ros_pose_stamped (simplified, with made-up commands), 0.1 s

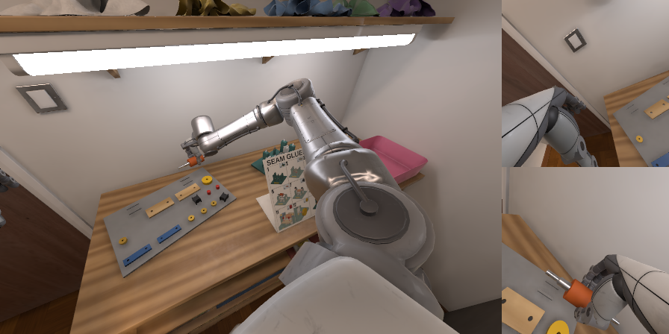R 761 -320 135, 0 0 -100, 100 -2 0, 33, tips 14 25 134, 25 75 135, 7 75 135, -11 75 132. L 635 151 361, 0 0 -100, -100 0 0, 104, tips 9 10 133, 25 -112 135, 6 -113 135, -11 -113 131. Base. Head -44 41. Camera 118 -59 652, 54 -53 -66, -70 -72 0
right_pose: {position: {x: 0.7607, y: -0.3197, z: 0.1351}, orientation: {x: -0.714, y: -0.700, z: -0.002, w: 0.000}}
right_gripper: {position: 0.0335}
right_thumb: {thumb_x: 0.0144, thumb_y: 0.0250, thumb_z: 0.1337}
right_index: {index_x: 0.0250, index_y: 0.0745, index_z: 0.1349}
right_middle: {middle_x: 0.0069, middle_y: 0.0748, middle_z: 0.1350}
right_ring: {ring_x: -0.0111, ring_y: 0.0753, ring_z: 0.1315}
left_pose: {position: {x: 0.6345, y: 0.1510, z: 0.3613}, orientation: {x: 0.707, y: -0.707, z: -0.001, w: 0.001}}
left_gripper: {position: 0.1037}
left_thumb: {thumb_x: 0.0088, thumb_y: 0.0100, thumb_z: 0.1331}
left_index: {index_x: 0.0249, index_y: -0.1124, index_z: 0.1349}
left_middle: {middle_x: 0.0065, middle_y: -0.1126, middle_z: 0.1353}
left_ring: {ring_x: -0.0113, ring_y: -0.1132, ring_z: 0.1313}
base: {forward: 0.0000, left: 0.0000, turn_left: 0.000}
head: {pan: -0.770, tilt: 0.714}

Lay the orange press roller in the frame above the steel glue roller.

right_pose: {position: {x: 0.7334, y: -0.3689, z: 0.1464}, orientation: {x: -0.714, y: -0.700, z: 0.001, w: 0.003}}
right_gripper: {position: 0.0186}
right_thumb: {thumb_x: 0.0154, thumb_y: 0.0520, thumb_z: 0.1257}
right_index: {index_x: 0.0237, index_y: 0.0610, index_z: 0.1314}
right_middle: {middle_x: 0.0058, middle_y: 0.0666, middle_z: 0.1327}
right_ring: {ring_x: -0.0110, ring_y: 0.0706, ring_z: 0.1305}
left_pose: {position: {x: 0.6345, y: 0.1506, z: 0.3612}, orientation: {x: 0.707, y: -0.707, z: -0.001, w: 0.001}}
base: {forward: 0.0001, left: 0.0000, turn_left: 0.000}
